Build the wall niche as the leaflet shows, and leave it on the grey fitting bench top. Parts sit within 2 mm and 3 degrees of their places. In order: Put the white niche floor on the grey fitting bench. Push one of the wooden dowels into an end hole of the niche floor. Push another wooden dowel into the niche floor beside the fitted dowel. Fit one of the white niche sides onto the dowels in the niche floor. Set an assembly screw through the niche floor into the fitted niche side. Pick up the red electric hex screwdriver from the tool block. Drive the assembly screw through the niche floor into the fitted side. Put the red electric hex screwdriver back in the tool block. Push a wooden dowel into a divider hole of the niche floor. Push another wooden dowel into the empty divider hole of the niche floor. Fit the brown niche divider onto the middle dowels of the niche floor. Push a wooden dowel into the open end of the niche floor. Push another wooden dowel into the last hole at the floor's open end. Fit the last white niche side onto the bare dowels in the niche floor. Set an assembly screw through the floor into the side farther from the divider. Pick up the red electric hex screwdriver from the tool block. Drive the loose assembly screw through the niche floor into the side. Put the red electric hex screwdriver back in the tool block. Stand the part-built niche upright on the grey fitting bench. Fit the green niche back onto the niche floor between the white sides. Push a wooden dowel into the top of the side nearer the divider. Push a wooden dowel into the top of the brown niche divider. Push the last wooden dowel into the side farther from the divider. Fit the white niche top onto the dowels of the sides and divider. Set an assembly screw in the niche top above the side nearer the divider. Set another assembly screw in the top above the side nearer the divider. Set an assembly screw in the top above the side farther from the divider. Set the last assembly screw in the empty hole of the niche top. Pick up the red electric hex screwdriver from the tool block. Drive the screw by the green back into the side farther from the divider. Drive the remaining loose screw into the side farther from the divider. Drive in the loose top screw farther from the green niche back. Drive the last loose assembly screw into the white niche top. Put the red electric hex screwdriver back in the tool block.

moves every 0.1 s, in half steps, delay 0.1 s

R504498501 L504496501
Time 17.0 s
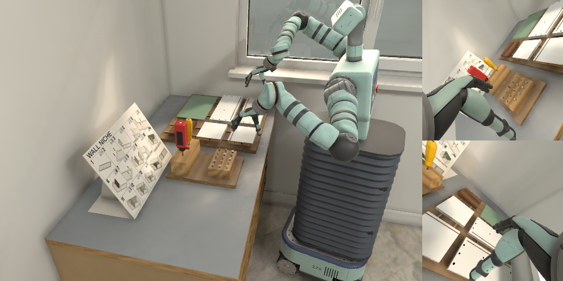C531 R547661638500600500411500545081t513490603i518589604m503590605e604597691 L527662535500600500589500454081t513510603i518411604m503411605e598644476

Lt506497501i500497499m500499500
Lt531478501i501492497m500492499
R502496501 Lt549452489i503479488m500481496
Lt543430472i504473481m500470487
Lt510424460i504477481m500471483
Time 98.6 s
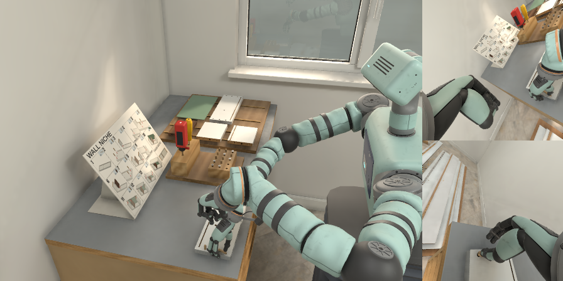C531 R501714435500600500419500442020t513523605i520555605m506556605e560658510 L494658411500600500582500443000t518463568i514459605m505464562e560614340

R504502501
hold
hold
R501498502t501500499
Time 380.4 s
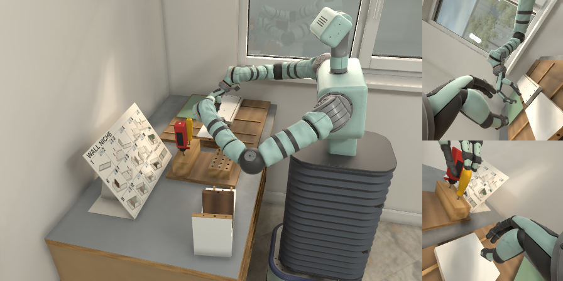C531 R495687628494597475402489483020t513523605i520555606m506556605e582658681 L491667593491579561480558421048t512491604i520431605m506430606e529665488

B507472500
B505480500
B503487500
hold
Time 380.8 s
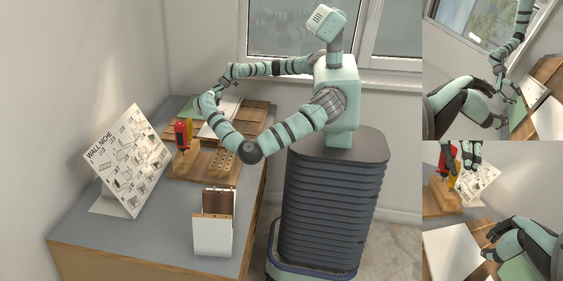C531 R495687640494597475402489483020t513523605i520555606m506556605e581658694 L491667605491579561480558421048t512491604i520431605m506430606e529666502

hold
hold
hold
hold
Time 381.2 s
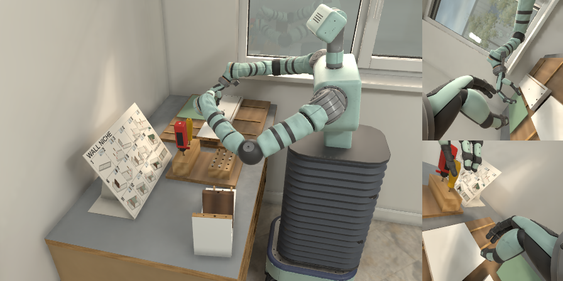C531 R495687639494597475402489483020t513523605i520555606m506556605e582658695 L491667604491579561480559422048t512491604i520431605m506430606e529665503

hold
hold
hold
hold
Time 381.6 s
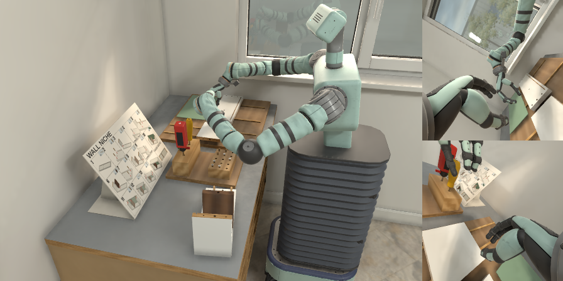C531 R495687640494597475402489483020t513523605i520555606m506556605e582658695 L491667605491579561480559421048t512491604i520431605m506430606e529665504

R502512499 L502514499
R502530501 L502536501
R502540501 L502556501
R502544501 L502568501
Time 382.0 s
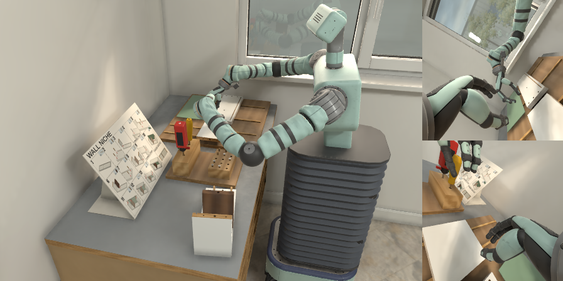C531 R495692640494597475402489483020t513523605i520555606m506556605e582660695 L491673605491579561480559422048t512491604i520431605m506430606e530668504

R502536499 L502578501
R502522501 L502582499
R502510499 L502576499
L502562499
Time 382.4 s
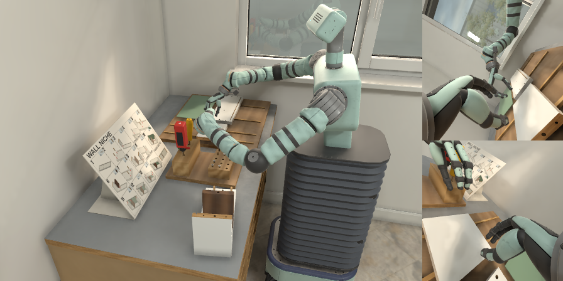C531 R495699640494597475402489483020t513523605i520555606m506556605e584664694 L491691605491578561480559422048t512491604i520431605m506430606e535677506

L502544501
L502526501
L502512499500500500500
hold
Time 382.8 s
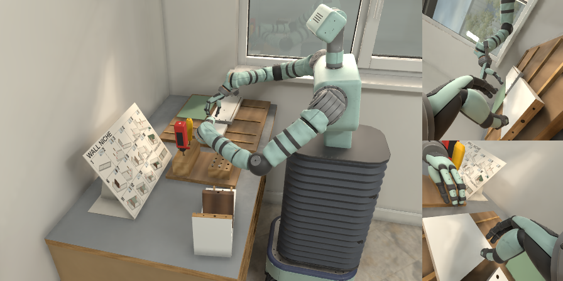C531 R495700640494597475402489483020t513523605i520555606m506556605e584665694 L491700605491578561480559422048t512491604i520431605m506430606e539682509

hold
L502496499
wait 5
Re501520488
R501496498e504554470
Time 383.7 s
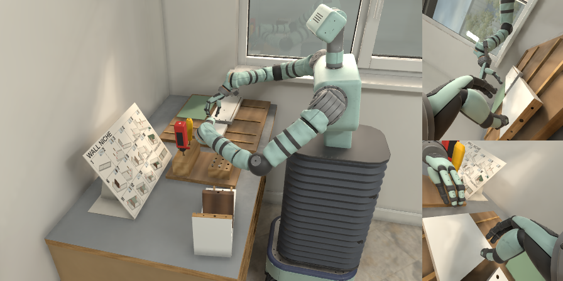C531 R495700640494597475402489483020t513523605i520555606m506556605e584665694 L491700605491579561480559422048t512491604i520431605m506430606e539683509

Re506574452
Re506578439
R502496501e504572429
Re500568421
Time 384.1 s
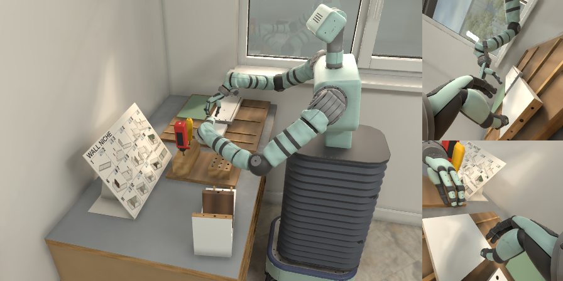C531 R494699640494597475402489483020t513523605i520555606m506556605e585679684 L491700605491579561480559422048t512491604i520431605m506430606e539683509

Re496560412
Re492550405
R502498499e490536411
R502498499e491518446
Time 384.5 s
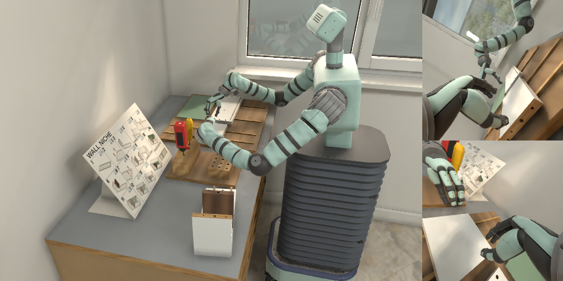C531 R494699640494596474402489483020t513523605i520555606m506556605e585692666 L491700605491579561480559422048t512491604i520431605m506430606e539683509

Re496504482
hold
hold
hold
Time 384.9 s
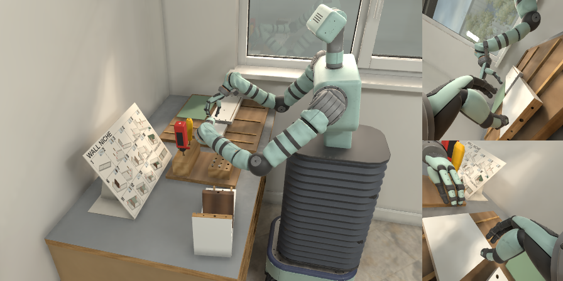C531 R495699640494597475402489483020t513523605i520555606m506556605e584694659 L491700605491578561480559422048t512491604i520431605m506430606e539683509

R500512500 L499506502
R500528500 L499514502
R500536500 L499514502
R499536502 L499510502
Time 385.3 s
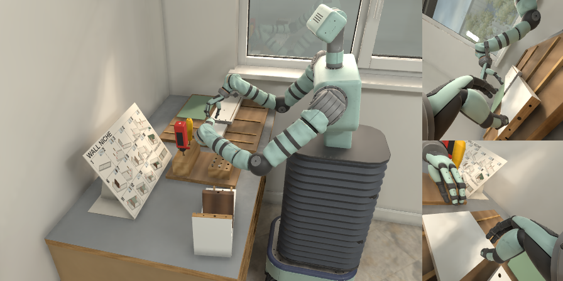C531 R494703640494597475402489483020t513523605i520555606m506556605e585695659 L491702605491578561480559422048t512491604i520431605m506430606e539683510

R501528502
R502520501e507500506 L503500503
R502514499e504500507 L504506518
R502512499 L504514532
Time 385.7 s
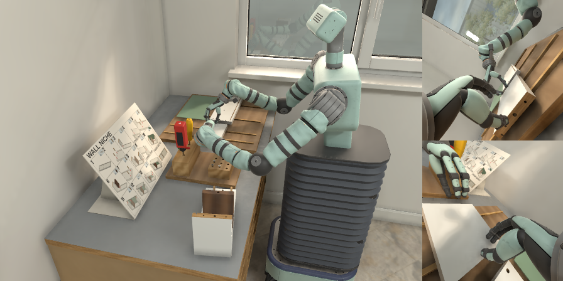C531 R494710640494597475402489483020t512523604i520555606m506556605e588696659 L490704606491578561480559422048t512491604i520431605m506430606e540684511

R500508500 L503516536
Rt502500500 L503514530
L502506515
Rt502500500i499501500 L501498504
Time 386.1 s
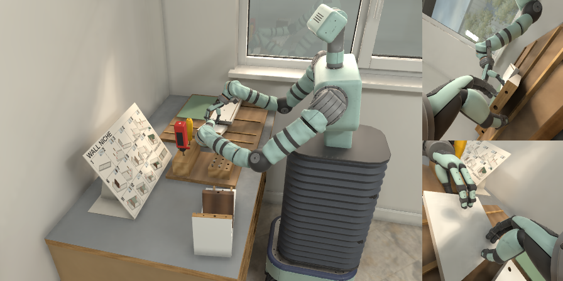C531 R494711640493597475402489483020t511523604i520555605m506556605e588696659 L491708613491579561480559422048t512491604i520431605m506430606e540685518

Rt503500500
hold
Rt503501500 Lt500496500i500503500m500503500
Ri500502500 Lt500494500i500505500m500506500
Lt500494500
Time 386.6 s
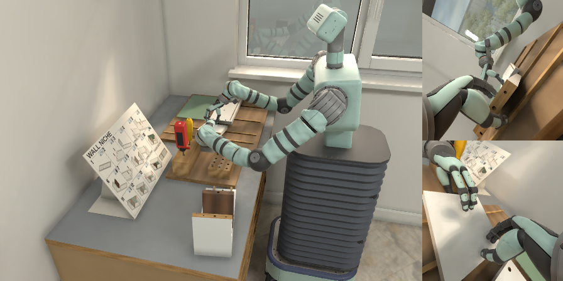C531 R494711640493597475402489483020t513523604i519555605m506556605e588696659 L491708614491579561480559422045t512489604i520432605m506432606e539685519

Lt500495500i500505500m500506499
Lt500496500i500505500m500506500
Rt500505499i500499500m500498500 Lt500496500i500505500m500506500
Rt500508498i500497499m499497499 Lt500501500i500505500m500505500
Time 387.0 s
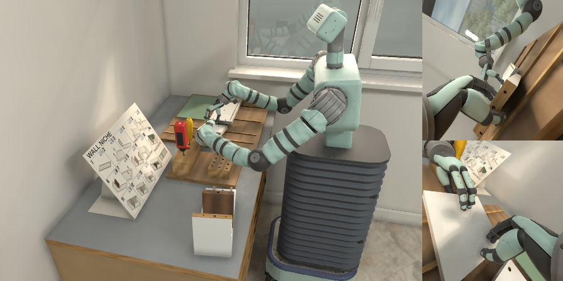C531 R494711640494597475402489483020t513523604i520555605m506556605e588696659 L491708614491579561480559422033t512484605i520438605m506439605e540685519

Li500505500m500506500
Ri500497500m500498499 Li500505500m500506500
Lt500499500i500501500m500501500
Lt500493499i500501499m500501498
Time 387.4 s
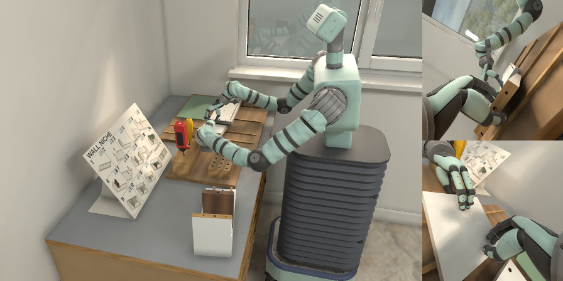C531 R494711640493597475402489483010t513530602i520554604m505553604e588697659 L491708614491578561480559422030t513487605i520443606m506444606e540685518

Rt499493502i500502501m500503501 Lt500488498i500502499m500503498
Ri501503501 Lt501487498i500504499m499505498
Li499505499
Rt500496501i501504501m500501501 Lt500491499m499507498
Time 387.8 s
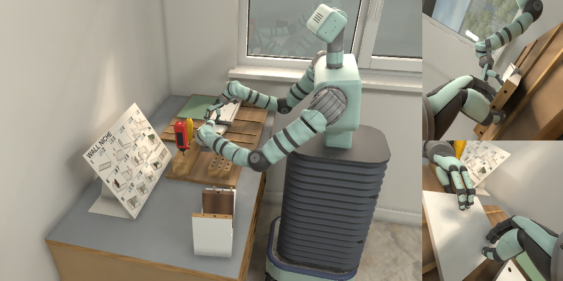C531 R494711640493597475402488483016t513526604i520554605m505555605e588697659 L491708614491578562480559422026t513482604i520442605m505443605e540685518

Rt500496501 Li499506499m500507498
Rt500496501 Li500505499
Rt500496501i501504501
Rt500496501
Rt500495501 L502500501
Ri500504501
hold
Rt501496501
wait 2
R503486503 L502488507500502500500
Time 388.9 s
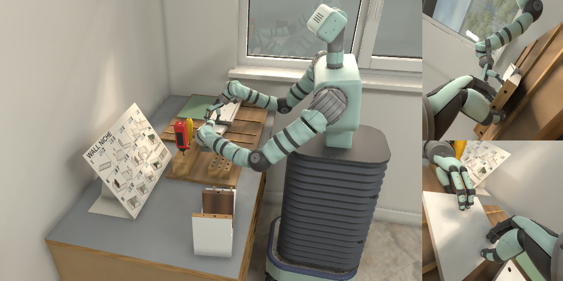C531 R494711640493597475402489483020t512523605i520556606m505556605e588696659 L491708614491578562480560422027t513482604i520443605m505444605e540685519

R508466510 L505476514502502499500
R515444521t500501500i500499500 L508456525504500499500
R528434528t500502499i500497499 L514442535t500491498i499505499m500506498e481478509
R551438534 L515438543491500504500i499505499m500505499
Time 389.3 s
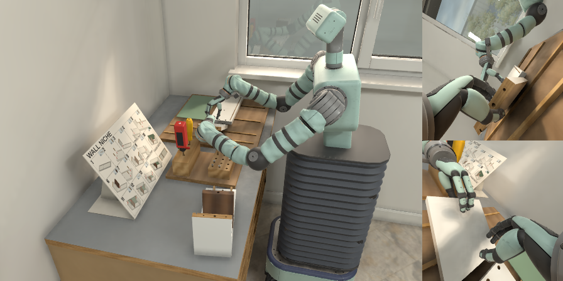C531 R496703644493597475402489483023t513521605i520558606m505556605e587695662 L492702618492576564480562424018t513478604i520446605m505448604e539684520

R568446539 L516442550480500507500t500493498
R574452540 L516454550475500508500i500504500m500504499
R573456538t499501500 L514464543473500507500t500493499m500505499
R566460532 L513470538471500507500i500504499
